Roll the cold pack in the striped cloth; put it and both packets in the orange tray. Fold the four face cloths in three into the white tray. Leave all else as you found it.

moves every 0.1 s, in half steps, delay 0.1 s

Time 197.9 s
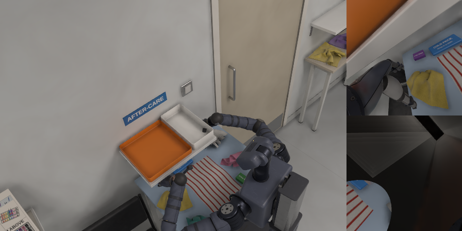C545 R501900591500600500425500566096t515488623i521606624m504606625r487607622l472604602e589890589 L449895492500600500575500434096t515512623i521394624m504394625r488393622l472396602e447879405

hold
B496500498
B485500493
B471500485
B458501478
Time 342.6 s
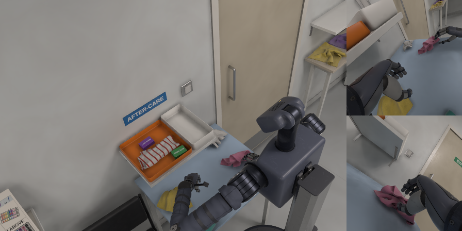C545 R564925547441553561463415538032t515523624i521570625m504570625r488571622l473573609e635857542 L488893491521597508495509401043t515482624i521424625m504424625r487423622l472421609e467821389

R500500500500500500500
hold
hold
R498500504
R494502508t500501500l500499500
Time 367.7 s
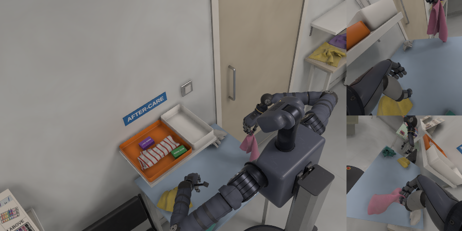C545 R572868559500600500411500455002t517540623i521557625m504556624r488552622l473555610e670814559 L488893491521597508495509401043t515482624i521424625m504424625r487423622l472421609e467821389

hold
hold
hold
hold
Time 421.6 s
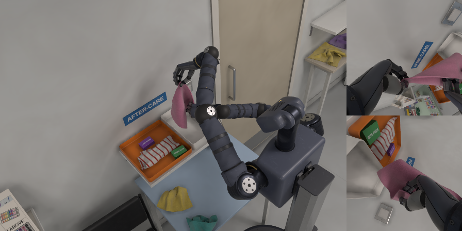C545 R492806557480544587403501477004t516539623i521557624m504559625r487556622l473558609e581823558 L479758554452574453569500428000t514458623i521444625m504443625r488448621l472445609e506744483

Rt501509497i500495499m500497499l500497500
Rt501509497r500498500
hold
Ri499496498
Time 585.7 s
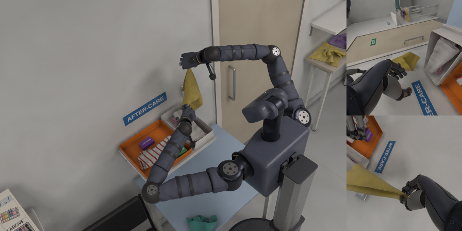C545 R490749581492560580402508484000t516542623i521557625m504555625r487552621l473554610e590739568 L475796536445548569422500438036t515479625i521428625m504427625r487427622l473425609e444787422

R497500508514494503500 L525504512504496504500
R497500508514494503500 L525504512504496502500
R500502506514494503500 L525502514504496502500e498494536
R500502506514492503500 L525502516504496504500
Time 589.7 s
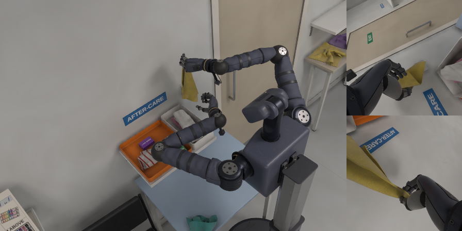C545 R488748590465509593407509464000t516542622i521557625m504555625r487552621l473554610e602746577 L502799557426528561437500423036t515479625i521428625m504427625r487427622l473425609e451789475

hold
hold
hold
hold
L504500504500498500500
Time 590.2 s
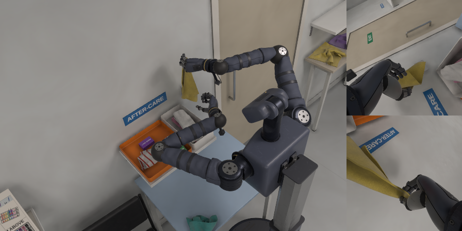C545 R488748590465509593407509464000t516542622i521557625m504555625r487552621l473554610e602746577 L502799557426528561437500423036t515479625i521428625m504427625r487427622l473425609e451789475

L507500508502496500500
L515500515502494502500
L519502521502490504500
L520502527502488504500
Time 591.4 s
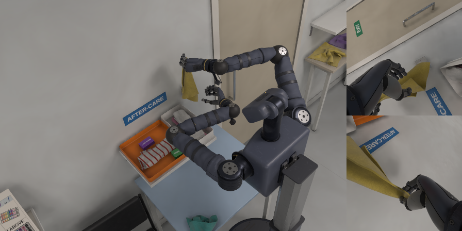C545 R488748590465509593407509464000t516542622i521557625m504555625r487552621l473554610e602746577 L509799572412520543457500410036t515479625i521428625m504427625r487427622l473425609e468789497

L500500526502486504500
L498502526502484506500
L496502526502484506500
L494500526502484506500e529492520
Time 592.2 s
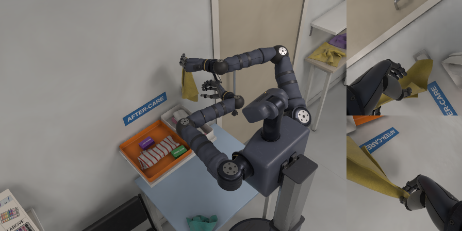C545 R488748590465509593407509464000t516542622i521557625m504555625r487552621l473554610e602746577 L507800582403512521478500402036t515479625i521428625m504427625r487427622l473425609e480787507

L498500506502496502500
hold
L500500500500500500500
hold
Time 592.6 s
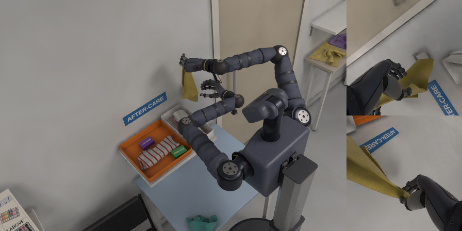C545 R488748590465509593407509464000t516542622i521557625m504555625r487552621l473554610e602746577 L506800583402510519481500402036t515479625i521428625m504427625r487427622l473425609e482787508

hold
L494498500
L490498497i500501500m500501500r500501500
L482498497
L472498496
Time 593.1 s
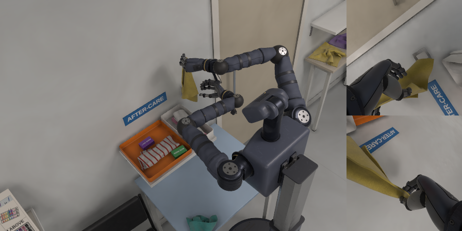C545 R488748590465509593407509464000t516542622i521557625m504555625r487552621l473554610e602746577 L505800583402511519481500402036t515479625i521428625m504428625r487427622l473425609e481787507

L466498494
L464500494t500499500l500501500
L468500496
L474498496
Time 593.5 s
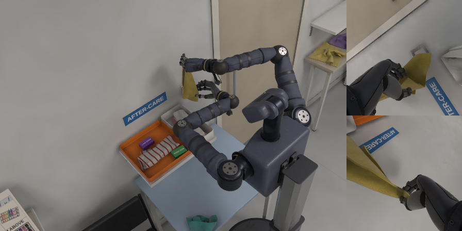C545 R488748590465509593407509464000t516542622i521557625m504555625r487552621l473554610e602746577 L498799582402510519481500402035t515479625i521428625m504428625r487428622l473425609e476787504

L482498497
L490500499
L496500500
hold
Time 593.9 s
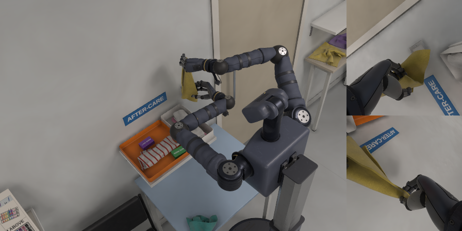C545 R488748590465509593407509464000t516542622i521557625m504555625r487552621l473554610e602746577 L494799581402510519481500402034t515478625i521428625m504428625r487428622l473426609e473788502

Lt500497500i500503500m500503500r500503500l500503500
Lt500495499i500502500m500501500
Lt500498500i500502500m500502500
Lt500497500i500502500
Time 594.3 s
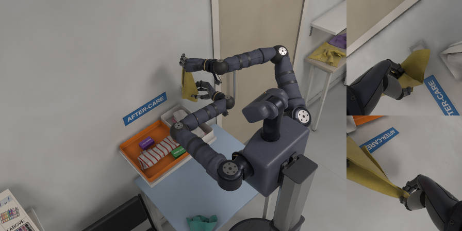C545 R488748590465509593407509464000t516542622i521557625m504555625r487552621l473554610e602746577 L494799581402510519481500402030t515475624i521430625m504430625r487430622l473428609e473788502

Li500503500m500503500r500502500l500502500
Li500502500m500501500
Lt500493498i500504499m500502499r500504500l500504500
Lt499499500i500501500m500501500
Lt500497499i500502500m500501500
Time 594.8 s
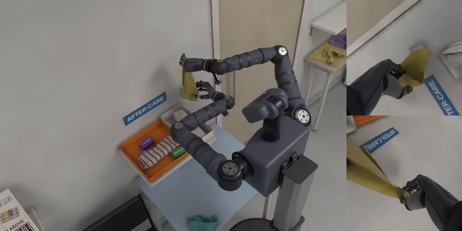C545 R488748590465509593407509464000t516542622i521557625m504555625r487552621l473554610e602746577 L494799581402510519481500402023t516471624i521434625m504432625r487433622l473431609e473788502

Lt500494499i500503500m500502500
Lt500501500i500499500m500499500
Lt500499500i500501500m500501500r500504500l499504500
Lt500502501i500502500m500503500r500503500l499503500
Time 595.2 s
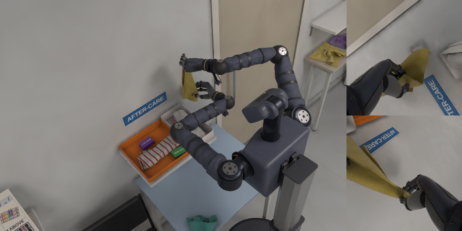C545 R488748590465509593407509464000t516542622i521557625m504555625r487552621l473554610e602746577 L494799581402510519481500402016t515467623i521436625m504434625r487435621l473433609e473788502

Lt500500501m500504500l500502500
Lt500502500i500499500m500499500r500502500l500502500
Lt500496499i500502500m500501500r500499500l501500500
Lt500498500m500503500r500502500l500502500
Lt500498501i500503500
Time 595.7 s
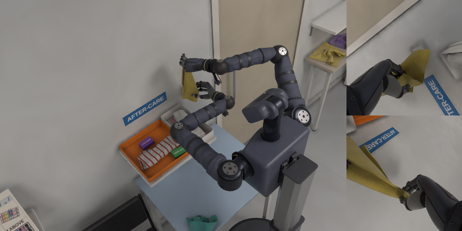C545 R488748590465509593407509464000t516542622i521557625m504555625r487552621l473554610e602746577 L494799581402510519481500402016t515468624i521437625m504435625r487439622l473437609e473788502

Lt500502501i500499500m500499500
Lt500496499i500503500m500501500
Lt500499500i500501500m500503500
Lt500497499m500501500r500503500l500503500
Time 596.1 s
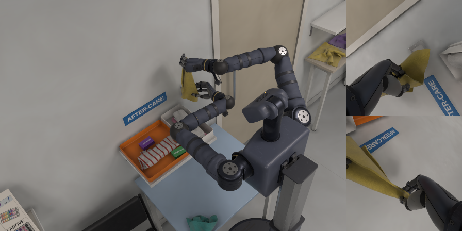C545 R488748590465509593407509464000t516542622i521557625m504555625r487552621l473554610e602746577 L494799581402510519481500402011t515465624i521441625m504438625r488441621l473438609e473788502

Lt500499500i500502500m500502500r500502500l500502500
Li500501500m500501500r500504500l500504500
Lt500495499i500503499
Lt501491497i500505498m500502499r500503500l500503500
Lt501491497m500502499
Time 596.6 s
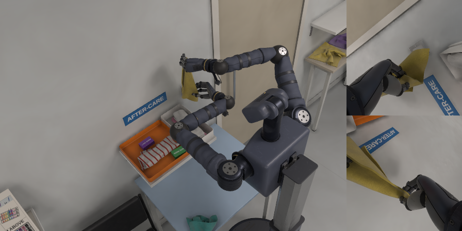C545 R488748590465509593407509464000t516542622i521557625m504555625r487552621l473554610e602746577 L494799581402510519481500402004t515462623i521443625m504441625r487445622l472443609e473788502

hold
hold
hold
Lm500502500
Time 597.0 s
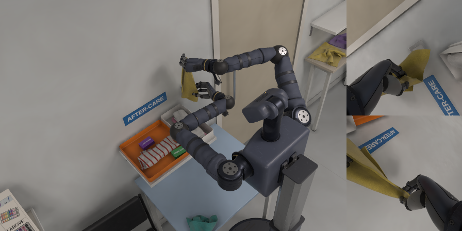C545 R488748590465509593407509464000t516542622i521557625m504555625r487552621l473554610e602746577 L494799581402510519481500402003t516461623i521444624m504442624r487446622l473444609e473788502

hold
hold
Li500504499l500501500
hold
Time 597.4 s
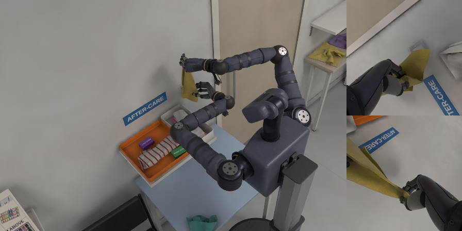C545 R488748590465509593407509464000t516542622i521557625m504555625r487552621l473554610e602746577 L494799581402510519481500402002t516461623i521444624m504442625r487446622l473444609e473788502

Lr500501500
hold
hold
Lt500493498
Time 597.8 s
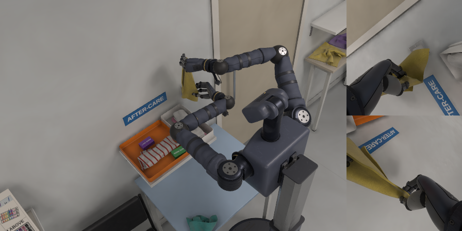C545 R488748590465509593407509464000t516542622i521557625m504555625r487552621l473554610e602746577 L494799581402510519481500402002t516461623i521444625m504442625r487447622l473445609e473788502

hold
Li499505499m500502499
hold
Lt500492497
Lr500501500l500501500
Li500505498
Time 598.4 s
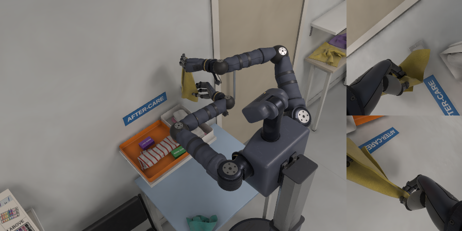C545 R488748590465509593407509464000t516542622i521557625m504555625r487552621l473554610e602746577 L494799581402510519481500402002t515461623i521444625m504443624r487447622l473446609e473788502

hold
R500500500498498500500 L500498496500502498500
R498498502496496500500 L502496494498502496500
R496498504494494500500 L505492488499504492500
R496500506492490499500 L505488484499508490500
R493500510490488497500 L505486480497510488500
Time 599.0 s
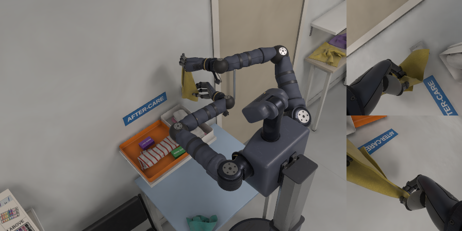C545 R487748590462511592408508462000t516542622i521557625m504555625r487552621l473554610e603747577 L494798580403514521479500402002t515461623i521444625m504443624r487448622l473446609e472787501

R491498511488486495500e510498501 L508482476495512486500
R491500509488486495500 L508482476495512484500
R494500508488486497500 L506482476495510484500
R494502508486486495500 L505484478493510484500
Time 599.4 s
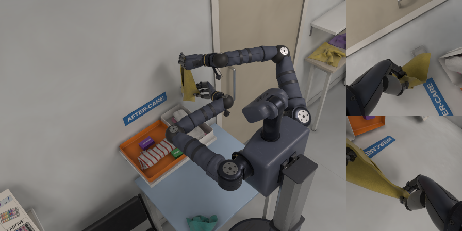C545 R485749592454520587412507452000t516542622i521557625m504555625r487552621l473554610e605747578 L496795576407525528471500404002t516460623i521444625m504443624r487448622l473446609e467787496

R493502510486488495500 L507484480493512484500
R491504509488488495500 L507486480493510484500
R491504509488488493500 L505486478493510484500e483492481
R492504507486490493500 L503486480493510484500
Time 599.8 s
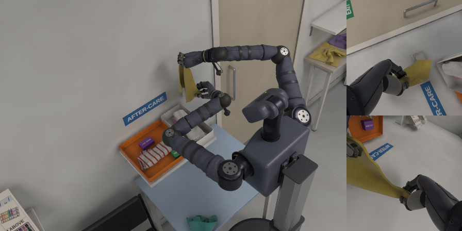C545 R483750594447529580418505443000t516542622i521557625m504555625r487552621l473554610e605749579 L498793571414537534463500407002t516460623i521443625m504443624r487448622l473446609e463787493

R492502505486492493500 L503484480493510484500
R494504506489492491500e486504501 L503484480493510484500
R494506506489492491500 L505486482493510484500
R494506504486494493500 L503488484491510483500
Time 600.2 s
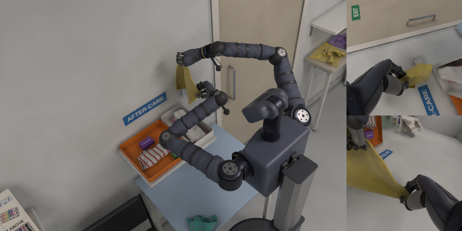C545 R481751595444540572422505437000t516542622i521557625m504555625r487552621l473554610e602750579 L499790567422550538456500410002t516460623i521443625m504443624r487448622l473446609e460786488

R494506504487496491500 L503488484491508483500
R494506504489496491500 L501488486491508483500
R494508504489496491500 L501488486489508485500
R494510504489496491500 L501488484489508485500
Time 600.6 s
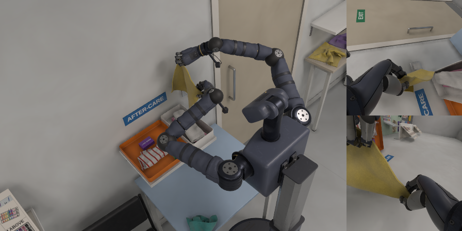C545 R480753595444550566425503434000t516542622i521557625m504555625r487552621l473554610e598752580 L500788564432561540450500414002t516460623i521443625m504443625r487448622l473446609e458786486

R494514502487496489500 L503488484491510485500
R496516502487496489500 L503488486489510483500
R496520504487496491500 L501488486489508483500
R494522504489496489500 L501490486489508485500
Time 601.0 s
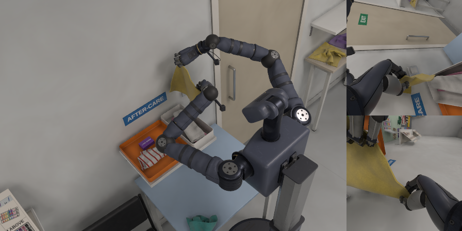C545 R479756596446561559428502431000t516542622i521558625m504555624r487552621l473554610e593754580 L501786561442572539444500417002t516460623i521443625m504443625r487448622l473446609e456786484

R494522502489496489500e478502495 L501490488489508485500
R494524500487498489500 L501490488489508485500
R494526502487498489500 L501488488489508485500
R494528502487498489500 L499490488487506485500
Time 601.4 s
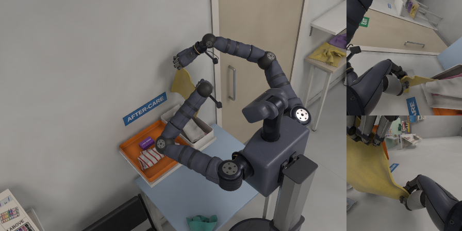C545 R477762596450570551430502429000t516542622i521558625m504555624r487552621l473554610e588755579 L502784558454581536439500421002t516460623i521443625m504443625r487448622l473446609e456787483

R494530502487498487500 L499492488487506485500
R494532502487498487500 L501490490487508485500
R494534500487498489500 L499492492487508485500
R494532500489498489500 L499492492487506487500
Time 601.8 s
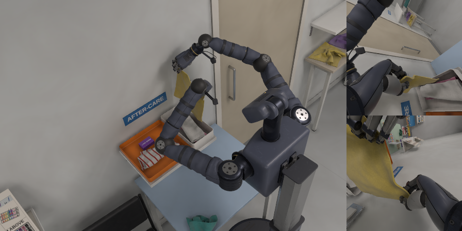C545 R476769596456579543431501428000t516542622i521558625m504555624r487552621l473554610e583758578 L502782555465589530434500425002t516460623i521443625m504443625r487448622l473446609e455787482

R494530500489498489500 L501494492489506489500
R496526500491500489500 L501492492491506489500
R498524498491500491500 L500494494491504489500
R498520498492500494500 L500496494493502492500
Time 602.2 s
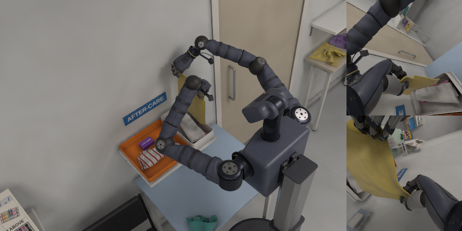C545 R475776596462586535432500427000t516542622i521558625m504555624r487552621l473554610e577761577 L502781553475594524431500428002t516460623i521443625m504443625r487448622l473446609e456787483

R498516500494500494500 L500498496494502494500
R498510500 L500498498496502498500
R500506500498500498500 L500498498496502498500
hold
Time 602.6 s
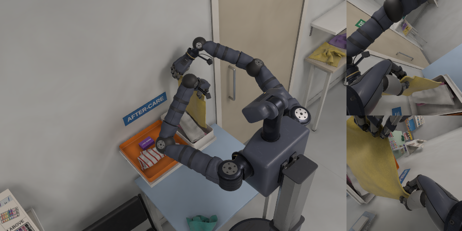C545 R475780596466589531432500427000t516542622i521558625m504555624r487552621l473554610e575762576 L502780552480596520430500429002t516460623i521443625m504443625r487448622l473446609e456787483

hold
L500500500
hold
hold
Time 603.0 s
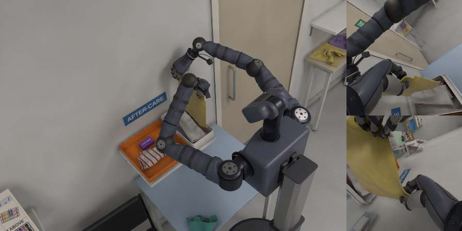C545 R475780596467589531432500427000t516542622i521558625m504555624r487552621l473554610e574763576 L503780552481596519429500429002t516460623i521443625m504443625r487448622l473446609e456787484

hold
hold
hold
hold
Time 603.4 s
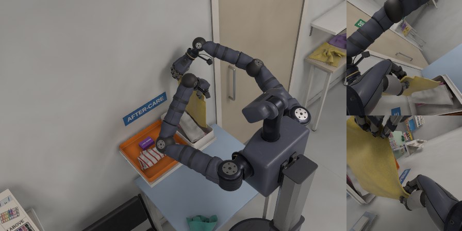C545 R475780596467589531432500427000t516542622i521558625m504555624r487552621l473554610e574763576 L502780552481596519429500429002t516460623i521443625m504443625r487448622l473446609e456787484

hold
hold
R500500500
R500502500 L500502500
R502504502 L500504500
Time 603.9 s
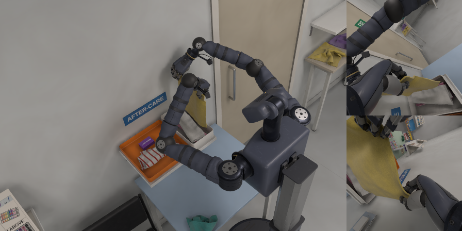C545 R475780596467589531432500427000t516542622i521558625m504555624r487552621l473554610e574763576 L502780552481596519429500429002t516460623i521443625m504443625r487448622l473446609e456787484

R504508504e502496504 L500508500
R504512506 L500512502
R504514506 L498516502
R504516506 L498518502
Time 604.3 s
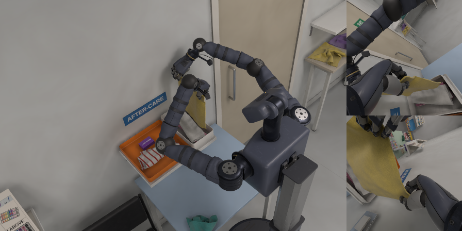C545 R475782597467589531432500427000t516542622i521558625m504555624r487552621l473554610e575763577 L502782553481596519429500429002t516460623i521443625m504443625r487448622l473446609e456788483

R502516504 L498516502
R502518502 L500516502
R502518502 L500518500
R502516502 L500518500
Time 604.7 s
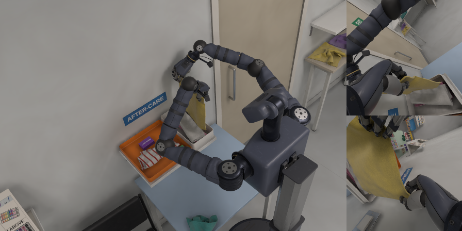C545 R476786598467589531432500427000t516542622i521558625m504555624r487552621l473554610e577765578 L502786553481596519429500429002t516460623i521443625m504443625r487448622l473446609e455790483

R500516500 L498518500
R498518498 L498518498
R496520498 L498518496
R496518496 L496518496
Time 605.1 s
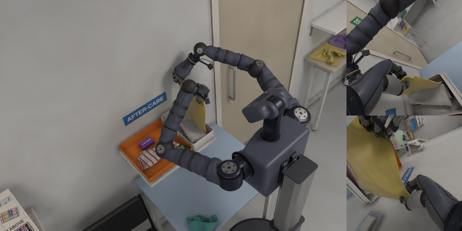C545 R476790598467589531432500427000t516542622i521558625m504555624r487552621l473554610e578767579 L501790553481596519429500429002t516460623i521443625m504443625r487448622l473446609e455793481

R494514496 L496516496
R494510496 L496510496
R492508494 L494506496
R491508491 L492506494
